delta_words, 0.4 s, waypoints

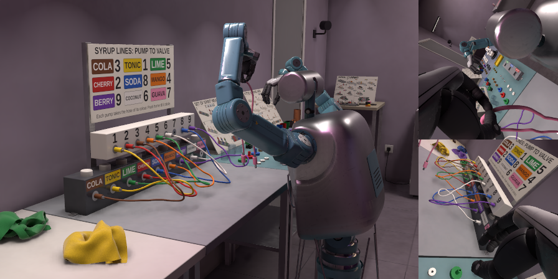R 293 232 2267, -15 98 -12, -88 -19 -44, 25, tips 15 27 124, 24 67 126, 7 67 125. L 125 107 1700, -12 94 33, -50 23 -83, 0, tips 17 -38 107, 19 -53 109, 6 -45 63. Base. Camera 520, 0 18 98, 100 0 0

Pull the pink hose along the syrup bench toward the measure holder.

R left 1 near 1 tipaway 0 close 1t500500500i500500500 L left 1 near 1 tipaway 0 open 1t502490494i502509494m500500500 B500468500
